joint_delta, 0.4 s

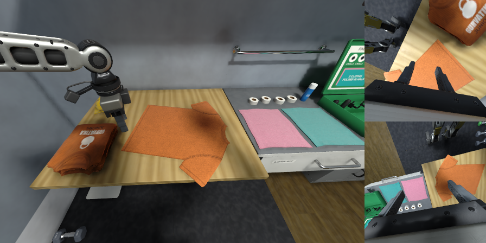R joints -8 136 39 86 -42 112 -155, 339 -319 1362, 0 0 -100, 0 100 0, 110. L joints 116 41 -118 102 107 -76 -16, 445 186 1053, 0 0 -100, 94 33 0, 52. Torso joints 478. Base. Head -2 43. Camera 122 -3 1356, 73 -3 -69, -4 -100 0

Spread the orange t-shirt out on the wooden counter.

R500500500501500499500500 L419505476445445559310491 B500500500
